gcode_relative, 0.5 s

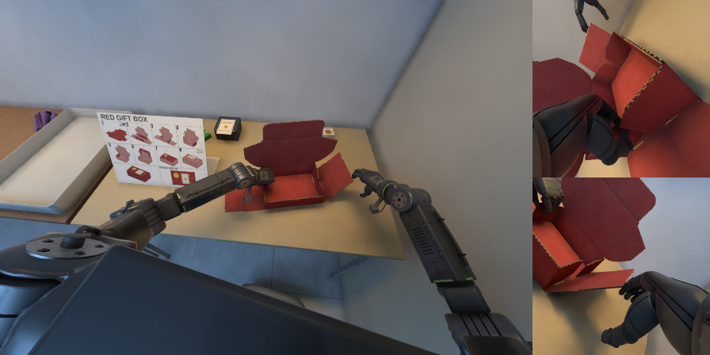R 581 -205 892, 29 9 -95, 78 56 29, 60, tips 12 3 104, 17 75 105, 3 75 105, -10 76 102, -23 78 91. L 542 145 820, 33 17 -93, -53 85 -4, 0, tips 16 -31 91, 16 -42 92, 6 -39 51, -9 -36 47, -18 -35 43. Base. Head 16 54. Camera 123 19 1473, 56 16 -81, 28 -96 0

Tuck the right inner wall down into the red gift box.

T1 G91 G1 X-25.1 Y62.0 Z13.2 A0.5 B-2.7 C-8.1 S59.7
T2 G91 G1 X-0.4 Y0.3 Z0.0
